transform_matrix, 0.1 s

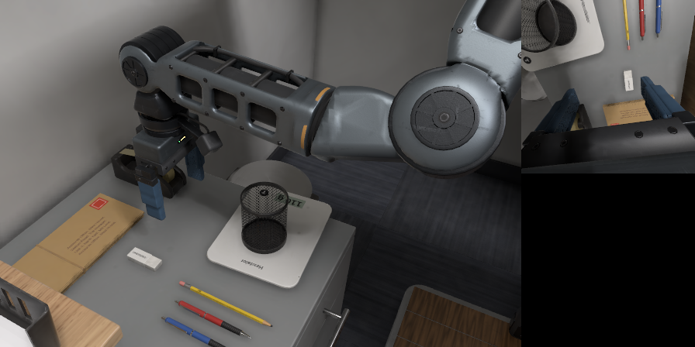R 730 254 155, 0 -1 -100, 0 100 -1, 94. Camera 345 685 651, 37 -68 -63, -88 -48 0
matrix: -1.000 0.004 -0.005 0.730 0.004 1.000 -0.010 0.254 0.004 -0.010 -1.000 0.155; gripper: 0.094

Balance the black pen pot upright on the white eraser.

matrix: -1.000 0.004 -0.005 0.725 0.004 1.000 -0.010 0.249 0.005 -0.010 -1.000 0.155
